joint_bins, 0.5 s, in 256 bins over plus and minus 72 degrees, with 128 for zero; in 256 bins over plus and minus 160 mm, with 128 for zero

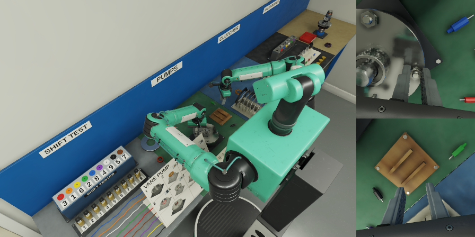R joints 66 62 -87 103 -106 74 -14, 537 -372 140, 0 0 -100, 83 -56 0, 32. L joints 81 0 -118 82 -96 61 -139, 509 -95 77, 0 0 -100, 72 70 0, 16. Torso joints 837. Base. Camera -68 572 1273, 47 -42 -77, -69 -73 -2

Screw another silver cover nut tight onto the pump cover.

128 128 128 128 128 128 128 73 129 127 127 128 128 127 138 63 129 128 128 128
